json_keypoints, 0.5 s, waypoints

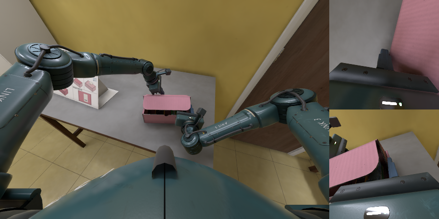R 480 -112 949, 98 -9 -17, -11 -99 -11, 20. L 623 15 921, 27 -35 -90, -96 2 -29, 0. Base. Head 0 48. Camera 108 0 1341, 67 0 -74, 0 -100 0
{"right": {"points": [362.3, -101.0, 968.9, 482.3, -92.3, 950.8, 477.8, -131.8, 946.3]}, "left": {"points": [590.2, 56.3, 1029.0, 613.0, 14.8, 918.3, 632.1, 14.4, 924.2]}, "base": [0.0, 0.0, 0.000], "head": [0.000, 0.836]}

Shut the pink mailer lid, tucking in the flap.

{"right": {"points": [297.2, -60.9, 1009.0, 410.6, -54.5, 969.0, 408.8, -74.2, 965.9]}, "left": {"points": [589.3, 56.8, 1026.6, 613.4, 15.0, 916.2, 632.4, 14.7, 922.3]}}
